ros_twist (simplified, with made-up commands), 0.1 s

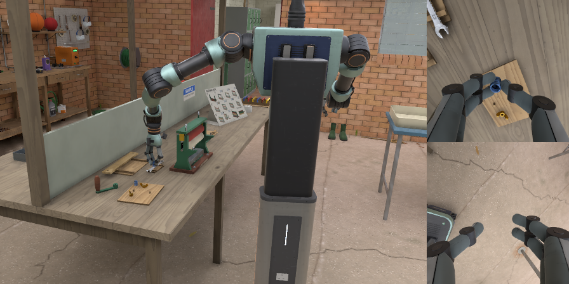R 636 -319 320, 13 -22 -97, 47 -84 26, 42, tips 0 -30 145, 12 29 146, -12 28 146. L 263 589 122, 0 1 -100, -61 -80 -1, 6, tips 0 12 145, 12 -11 147, -12 -12 146. Base. Camera -1480 238 800, 95 4 -31, 5 -100 3

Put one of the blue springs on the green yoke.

right_twist: {linear: {x: 0.000, y: 0.000, z: 0.000}, angular: {x: 0.00, y: 0.00, z: 0.00}}
right_gripper: {position: 0.042}
right_thumb: {thumb_x: 0.000, thumb_y: 0.000, thumb_z: 0.000}
right_index: {index_x: 0.000, index_y: 0.000, index_z: 0.000}
right_middle: {middle_x: 0.000, middle_y: 0.000, middle_z: 0.000}
left_twist: {linear: {x: 0.116, y: -0.075, z: 0.171}, angular: {x: -0.01, y: -0.01, z: -0.46}}
left_gripper: {position: 0.000}
left_thumb: {thumb_x: 0.000, thumb_y: 0.000, thumb_z: 0.000}
left_index: {index_x: 0.000, index_y: 0.000, index_z: 0.000}
left_middle: {middle_x: 0.000, middle_y: 0.000, middle_z: 0.000}
cmd_vel: {linear: {x: 0.000, y: 0.000}, angular: {z: 0.00}}
